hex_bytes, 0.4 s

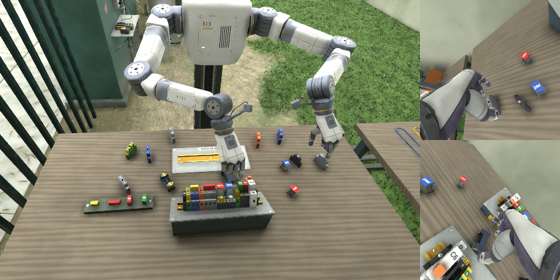R 109 630 472, 0 100 0, 44 0 -90, 54, tips 15 -1 124, 15 94 125, 6 43 74, -10 40 66, -22 39 60. L 418 600 539, 7 100 1, -37 2 93, 41, tips 15 -9 124, 15 -85 125, 6 -43 75, -10 -40 66, -21 -39 59. Base. Camera 693, 4 72 69, 100 -5 0

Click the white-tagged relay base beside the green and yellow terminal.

84F8148058058028297018008008008008008008008008008008008008008008006787888397C48A575B949800800800800800800800800800800800800800800800800800800
